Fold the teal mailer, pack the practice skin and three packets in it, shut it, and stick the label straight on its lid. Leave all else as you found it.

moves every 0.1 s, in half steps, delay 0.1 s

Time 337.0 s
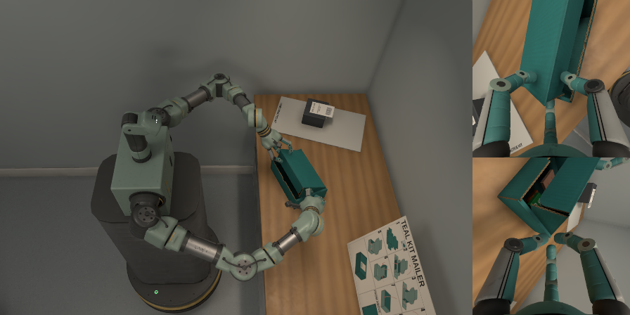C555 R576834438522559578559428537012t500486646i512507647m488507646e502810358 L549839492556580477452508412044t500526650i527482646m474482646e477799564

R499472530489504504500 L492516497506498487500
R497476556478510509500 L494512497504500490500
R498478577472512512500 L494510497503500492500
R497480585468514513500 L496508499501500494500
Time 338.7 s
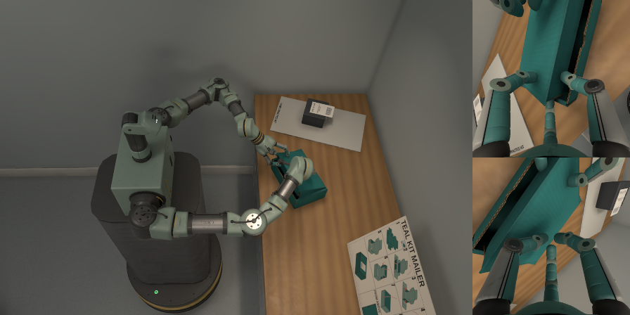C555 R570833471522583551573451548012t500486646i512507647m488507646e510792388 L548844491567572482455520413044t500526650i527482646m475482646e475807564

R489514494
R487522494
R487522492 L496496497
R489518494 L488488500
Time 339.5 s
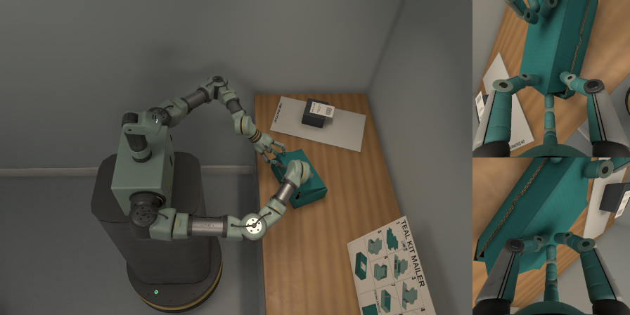C555 R567838470522583551573451548010t500489645i512507647m488507646e510795385 L544841493567572482455520413037t500524649i521483644m478483645e474805565

R487518494t500495503 L471450520494500515500t500498500i499500500
R487520494t500495503 L480452523490500523500
R487522494t500495503 L484452526490500525500
R489522494t500495502e499508496 L486454526490500525500
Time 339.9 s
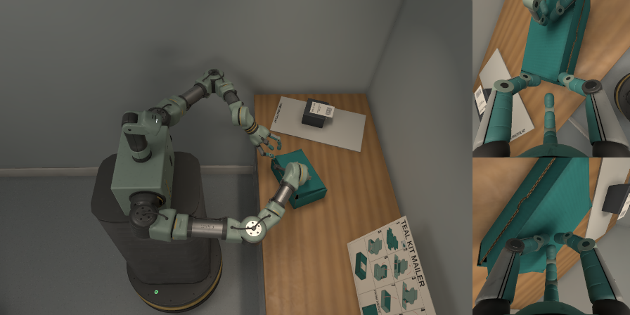C555 R566841469522583551573451548010t500488646i512507647m488507646e510797383 L539833496561576479454513412034t500522649i520483644m478483645e471798569

R489522494t500494502e498512498 L484452526490500525500
R489520494t500494502e498512498 L486452526490500525500
R489520494t500493502 L486454524490500523500
R493518495 L489468517493500517500
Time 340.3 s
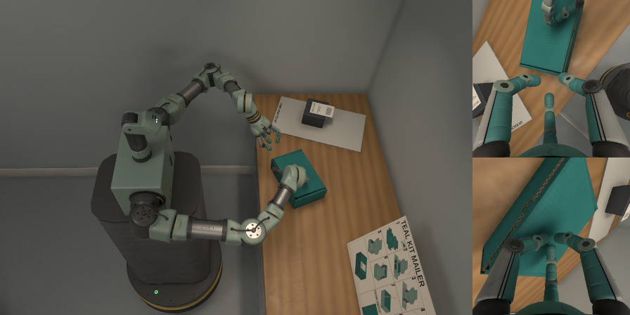C555 R564845468522583551573451548011t500487646i512507647m488507646e509799381 L536826501550583475453501412034t500522649i520483644m478483645e468791572

R494514497 L493482507
R496510497
R498508498t500496502
hold
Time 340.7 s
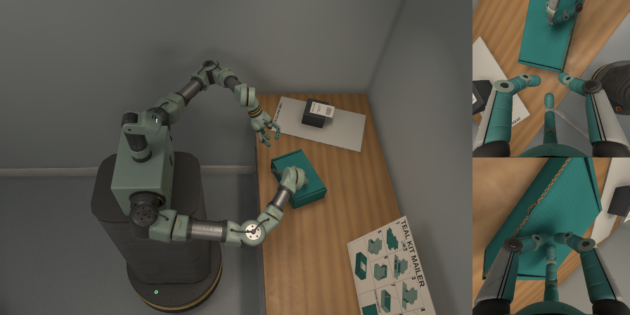C555 R564847468522583551573451548012t500485646i512507647m488507646e509800381 L535823502545585472453496412034t500522649i520483644m478483645e467788573

R498504498
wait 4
L500498498
hold
hold
Rt500495503
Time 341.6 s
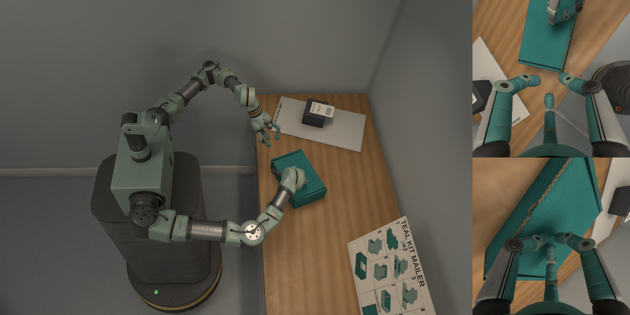C555 R564847468522583551573451548012t500486646i512507647m488507646e509800381 L535823502545585473453496412034t500522649i520483644m478483645e467789573

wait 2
R498456498t500485502i507504500m493504500 L474496508505516495500t500492498i499506503m502505502
R492414489t500477501i511507500m489506500 L448494520510534489500t500492498i496507503m505507502
R469406455498494498500t500479500 L428492531514546486500t500493498i495507502m506507502
R441432412495486495500t500496498i507504500 L418490534517550484500t500497498i495505500m506505500
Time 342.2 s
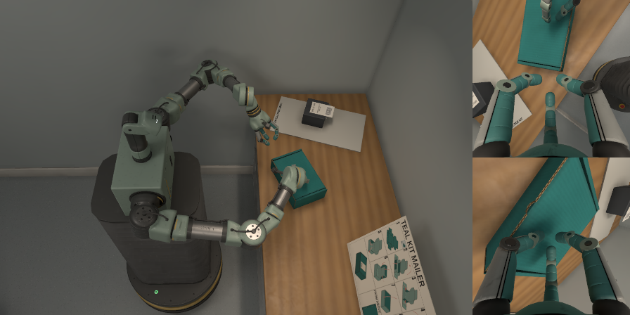C555 R564843468521583551573452548027t500474649i517509647m483510646e509797380 L533823504545585471446499416027t500517648i520487647m479487646e464789575

R422462378493480495500t500505499 L418490532517550484500t500493496i494505496m506504496
R416476365493478495500t500507499 L420492530517550484500t500500499i497502500m503502500
R416482363492478497500 L424494531519550485500t500497499i495503498m505503498
R416484365492476497500t500502500 L424494534519550485500t500493497i489506495m511506495
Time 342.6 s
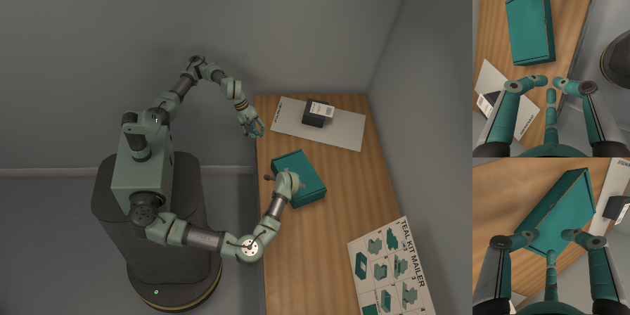C555 R553834451520584550567451556039t500471647i523513647m477513647e506792361 L519822509543584466425513435011t500511645i513493645m487492645e450789582

R416482367490476496500t500501500 L422494534517550484500t500486492i482510488m518511488
R414482367490476496500 L422492534517550484500t500504502i502498502m498499502
R414482367490478496500 L422492534517550484500
R414482365490478496500 L422492534519550485500
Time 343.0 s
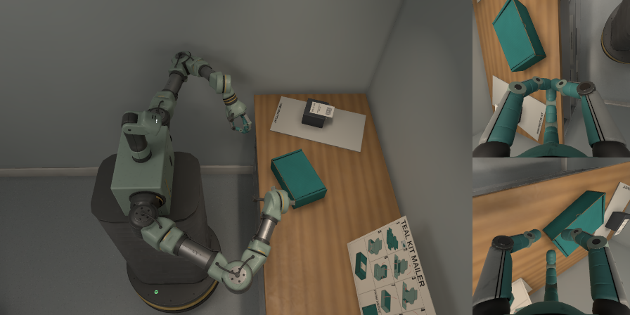C555 R539831429516586548558452566038t500473647i524513647m477513647e496790339 L506821515541583463412526461000t500507643i506496642m493496642e434787586

R416482365490476496500 L422492532519550485500
R416482365492476497500 L422494532517550484500
R416484365492476497500 L422494532517550484500
R416484367492478497500 L422494534517550484500
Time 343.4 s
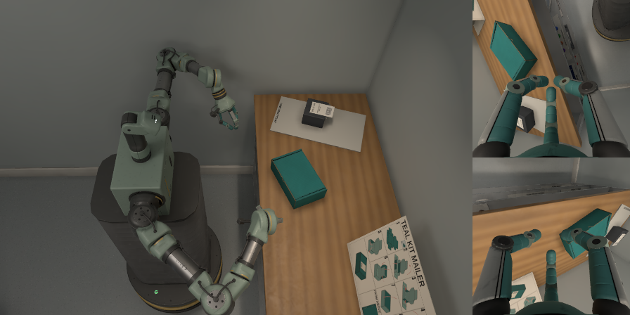C555 R526829406512588546548455575038t500473647i524513647m477513647e481788321 L493820521537584460408537490011t500513647i511493646m488493646e417784588

R416484367490478496500 L422492534519552485500
R416482367490476496500 L424492534519552485500
R416482367490476496500 L424494534519552485500e417496485
R416482367491476494500 L424494534517550484500e420506481
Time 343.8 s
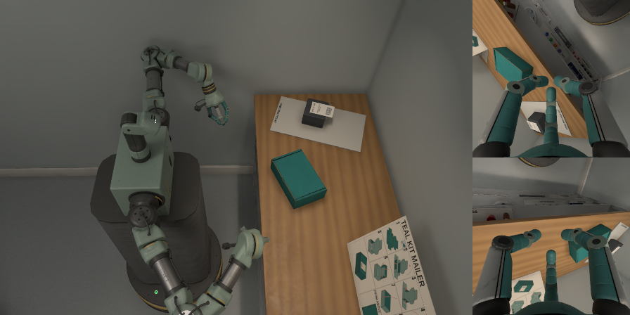C555 R512826384509590543536457583038t500473647i524513647m477513647e461787307 L480820527533584458413545521011t500513647i512493646m488493646e401780587

R416482367491478494500 L422494534517550484500
R416482367491478494500 L422494534517550484500
R416482367490478496500 L422494534517550484500
R416482367490476496500 L424492534519550485500
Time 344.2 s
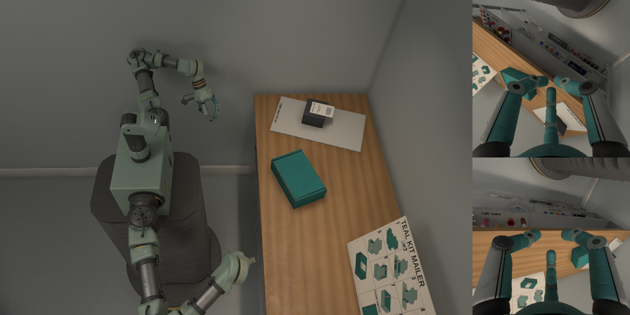C555 R498824362506592539524461589038t500473647i524513647m477513647e438785299 L467819533529586457428549549011t500513647i512493646m488493646e386781583

R416484367492476497500 L424494534519550485500
R421484374492478497500 L428494533516548486500e440514470
R441488410494484497500 L448496522511534492500e461512480
L472496512e483508491
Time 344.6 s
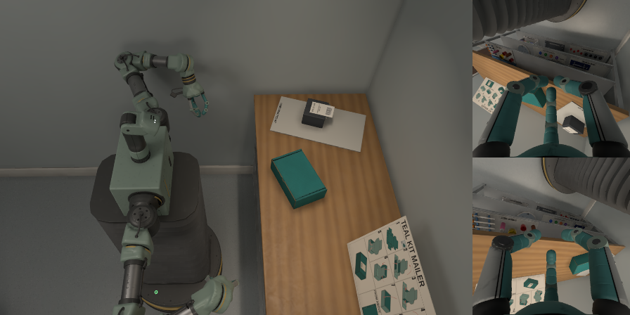C555 R484821340504593536511464593038t500473647i524513647m477513647e417784297 L455818538525588459449548572011t500513647i512493646m488493646e373783577

L489498504502508498500
hold
R500498500
hold
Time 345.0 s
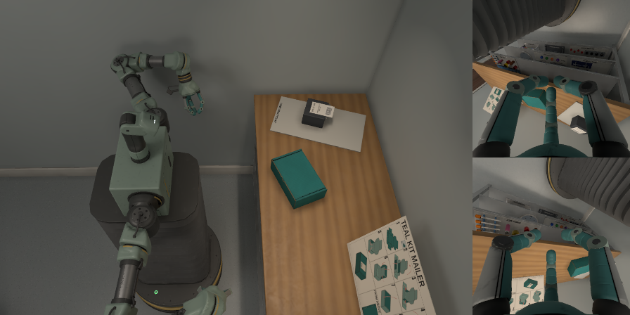C555 R480821334503594534507465594038t500473647i524513647m477513647e413784297 L451818540523588459457547577011t500513647i512493646m488493646e371784576

hold
hold
L497498504
R500498502 L497498504
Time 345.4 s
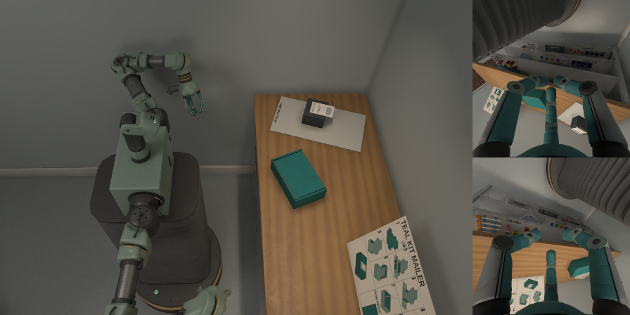C555 R480821334503594534507466594038t500473647i524513647m477513647e413784297 L451818540523588459457547577011t500513647i512493646m488493646e371784576

hold
hold
hold
hold
B502501504
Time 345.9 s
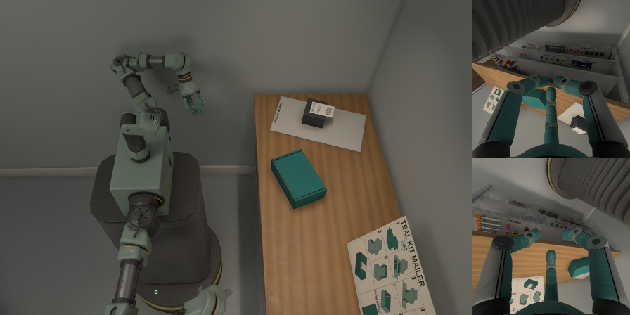C555 R480821334503594534507466594038t500473647i524513647m477513647e413784297 L451818540523588459457547577011t500513647i512493646m488493646e371784576

B506503512
B510506522
B514508530
B519510538
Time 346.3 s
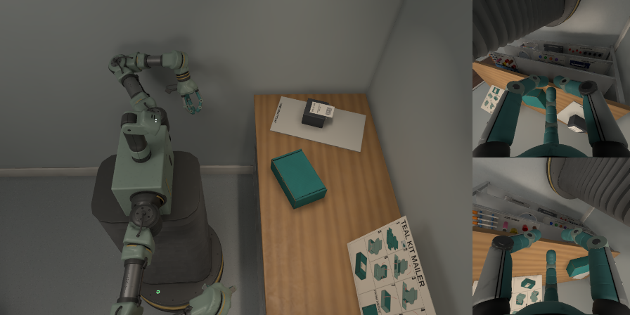C555 R486821337502594535504465594038t500473647i524513647m477513647e420784299 L449818543525588460454547576011t500513647i512493646m488493646e368784576

B522513546
B525515554
B528517560
B531518565
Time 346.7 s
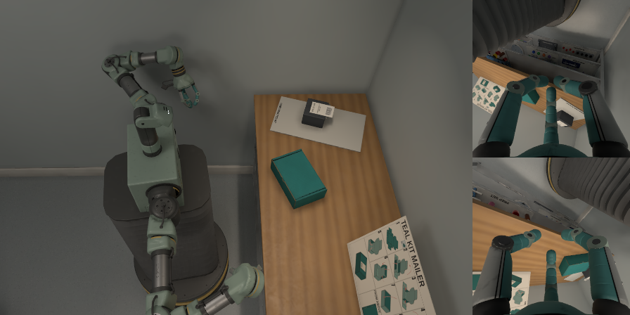C555 R509821355497594534491465593038t500473647i524513647m477513647e448784307 L445818553530588464444547569011t500513647i512493646m488493646e360784575

B533520570
B535522575
B536523579
B537523581
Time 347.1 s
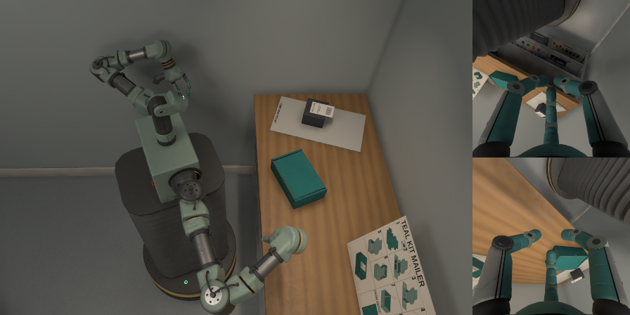C555 R538821387490594533472465590038t500473647i524513647m477513647e489784328 L434818568537588471431547556011t500513647i512493646m488493646e346784572

B538523582
B538524582
B538524581
B537523579
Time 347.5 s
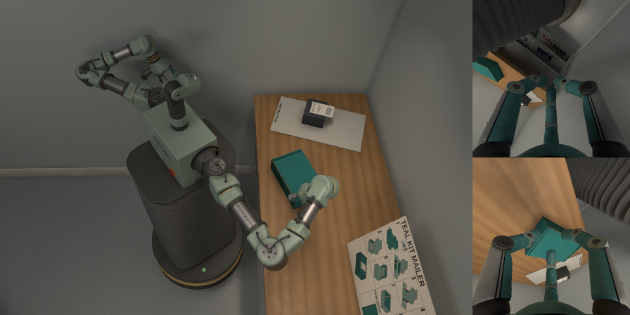C555 R564821433482594530451466580038t500473647i524513647m477513647e530784363 L418818582543588480420547537011t500513647i512493646m488493646e332784564

B535522577
B534521574
B532520569
B530518563
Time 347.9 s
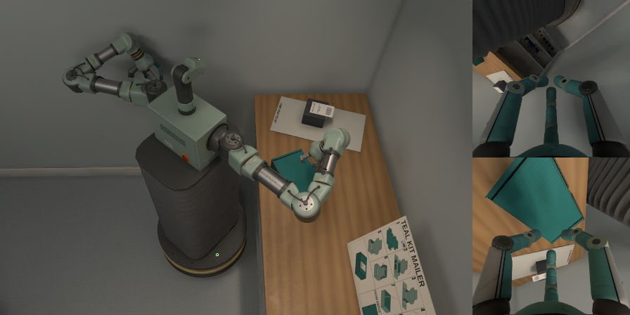C555 R576821480476594524433466566038t500473647i524513647m477513647e560784405 L400818592546588491413547517011t500513647i512493646m488493646e321784554

B527516557
B524514551
B520512544
B516509535
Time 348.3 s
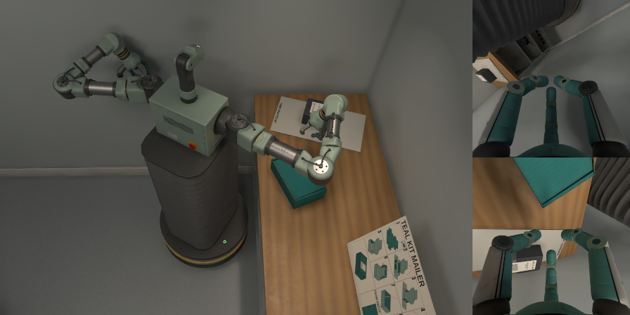C555 R578821517472594520423466554038t500473647i524513647m477513647e576784440 L385818596547588499412547502011t500513647i512493646m488493646e314784544

B512507527
B509505518
B505502509
hold
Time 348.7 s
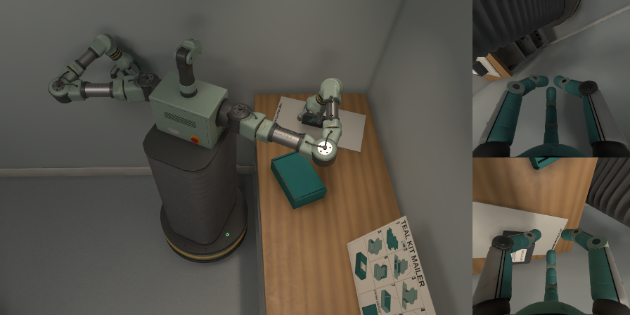C555 R577821535471594517418466547038t500473647i524513647m477513647e581784458 L377818597547588503412547494011t500513647i512493646m488493646e311784539

hold
hold
hold
hold
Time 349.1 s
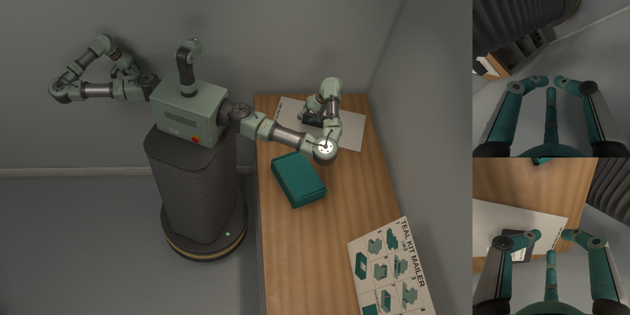C555 R577821535470594517418466546038t500473647i524513647m477513647e582784459 L378818597547588503412547494011t500513647i512493646m488493646e311784539

hold
hold
hold
R506498503
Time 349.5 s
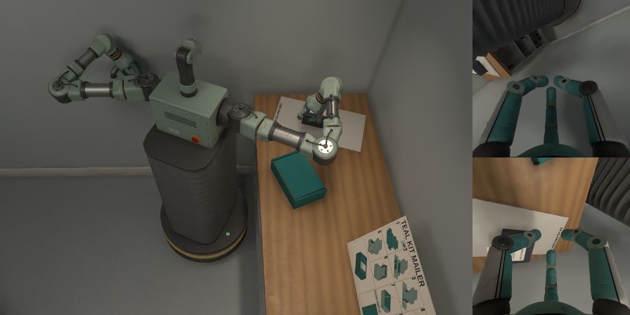C555 R577821536470594517418466546038t500473647i524513647m477513647e582784459 L378818597547588503412547494011t500513647i512493646m488493646e311784539

R535504534500494498500
R568512567498488498500
R594518594498484498500
R605520606498482498500
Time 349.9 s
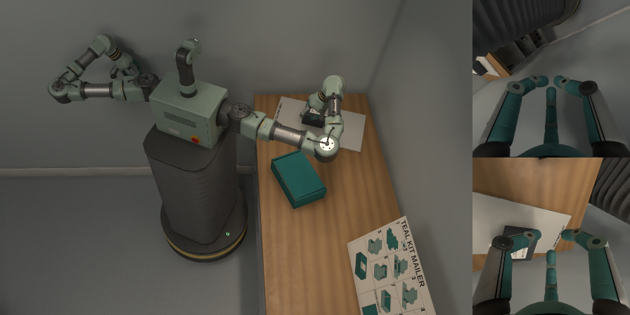C555 R582821540470594517417466544038t500473647i524513647m477513647e585784465 L377818597547588503412547494011t500513647i512493646m488493646e311784539

R608520608499482496500
R609520606499482496500
R606526598500484498500
R602532585502484502500
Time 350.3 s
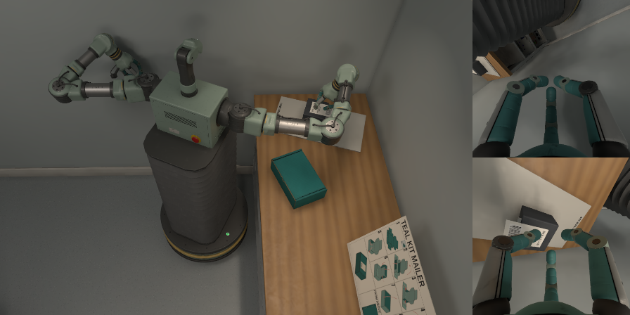C555 R600825558469594512412467536038t500473647i524513647m477513647e592786488 L378818597547588503412547494011t500513647i512493646m488493646e311784539

R587546550504490511500
R570556517507494517500
R560562491510498524500
R547556483511500522500
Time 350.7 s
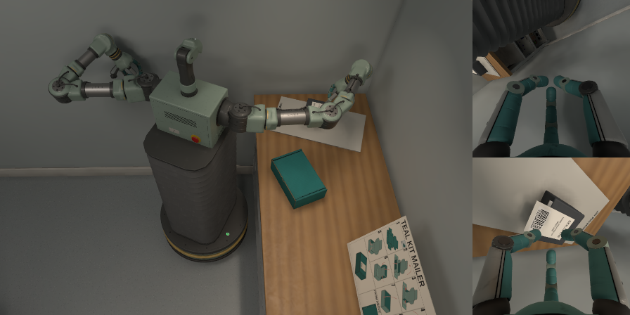C555 R615832569463592511412461529038t500473647i524513647m477513647e593789509 L378818597547588503412547494011t500513647i512493646m488493646e311784539

R528536486
hold
hold
hold
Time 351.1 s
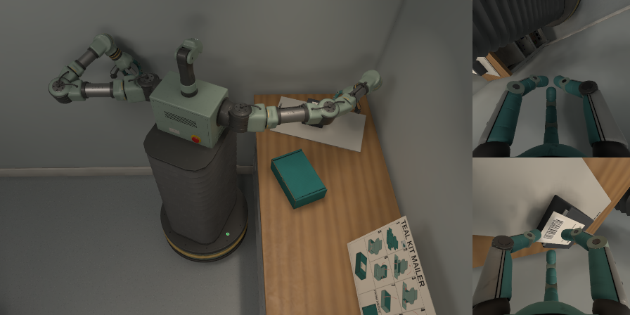C555 R621840567454587515417451527038t500473647i524513647m477513647e592792516 L378818597547588503412547494011t500513647i512493646m488493646e311784539

hold
R496512497501502504500
R492530499501502506500
R488542500501502506500
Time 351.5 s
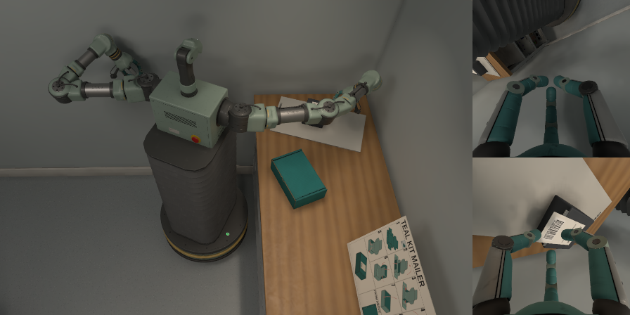C555 R621840567454587515417451527038t500473647i524513647m477513647e592793516 L378818597547588503412547494011t500513647i512493646m488493646e311784539

R484542501
R481528503
R479514503
R479502503
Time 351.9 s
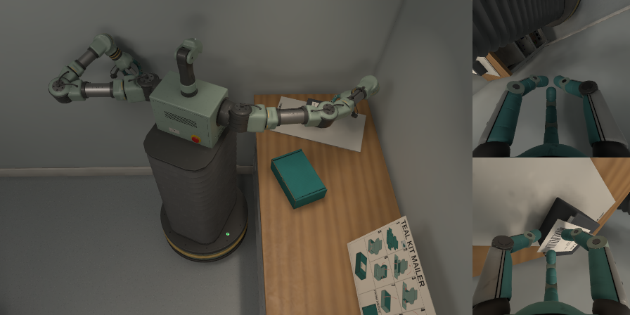C555 R619847568451586516418449527038t500473647i524513647m477513647e592797515 L378818597547588503412547494011t500513647i512493646m488493646e311784539

R479498505e502496484
R479498507
R481498505
R486498502
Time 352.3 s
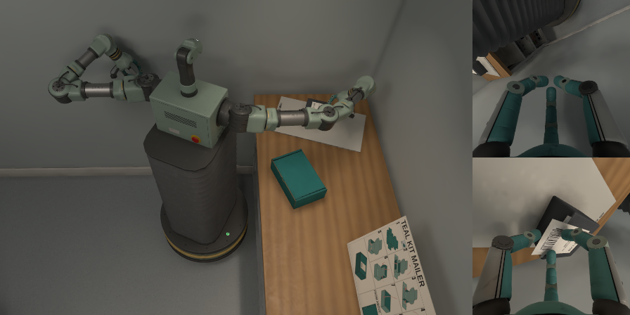C555 R616848569452586516418449527038t500473647i524513647m477513647e592797512 L378818597547588503412547494011t500513647i512493646m488493646e311784539

hold
hold
hold
hold
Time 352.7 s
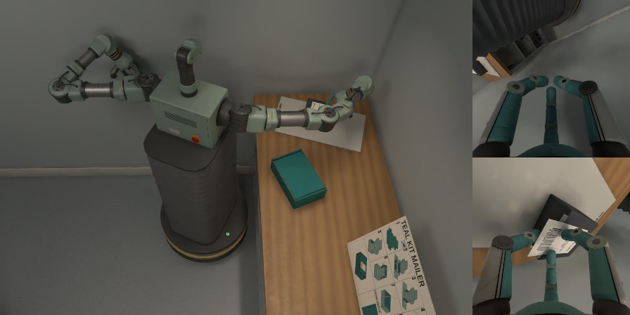C555 R614848569452586516418449527038t500473647i524513647m477513647e592797510 L378818597547588503412547494011t500513647i512493646m488493646e311784539

hold
R498496500
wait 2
R500496500t500505500i495498500m504498500
R500494498
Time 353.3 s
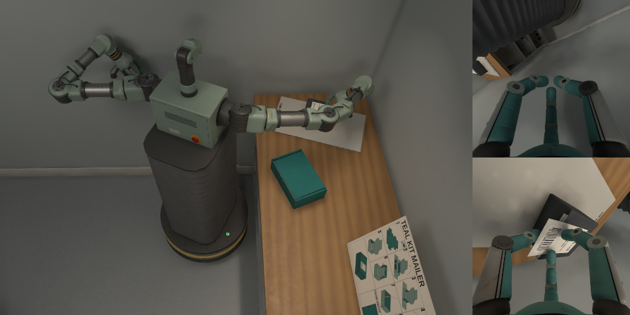C555 R614848569452586516418449527038t500473647i524513647m477513647e592797511 L378818597547588503412547494011t500513647i512493646m488493646e311784539

R502494498t500505500i496498500m504498500
R502492498t500506500i496497500m504497500
R502492498t500505500i496497500m504497500
R501492496t500505500i496497500m504497500
